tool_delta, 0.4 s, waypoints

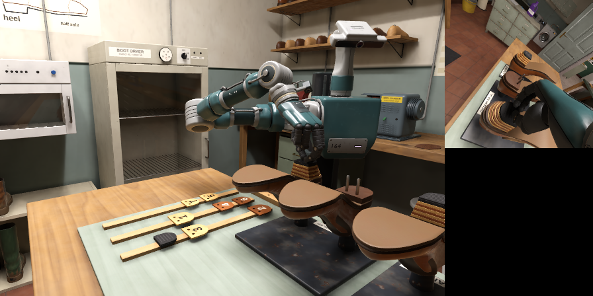R 208 181 680, 1 100 -3, 51 -3 -86, 5, tips 16 40 121, 23 61 124, 6 58 123, -10 40 62, -20 39 56. Base. Camera 1208, 0 23 97, 100 -1 0

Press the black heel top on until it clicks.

R499497513502500500507t499494502i500500501m500504502r500500496l500501497 B500500500
